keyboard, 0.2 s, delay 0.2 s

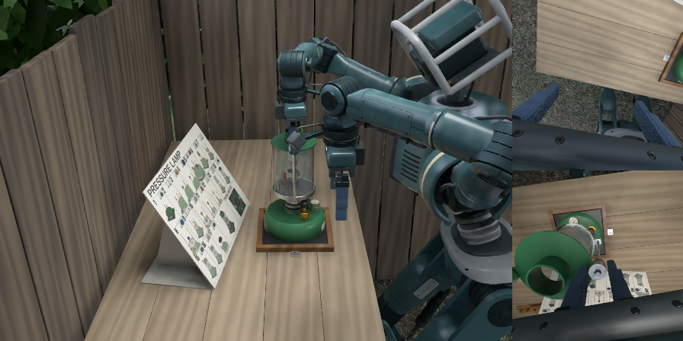R 70 583 1285, 0 100 1, 7 1 -100, 29. L 138 550 956, 0 100 0, 4 0 100, 110. Base. Camera 881, -2 45 89, 100 4 0

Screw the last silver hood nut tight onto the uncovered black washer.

R> q10 x12
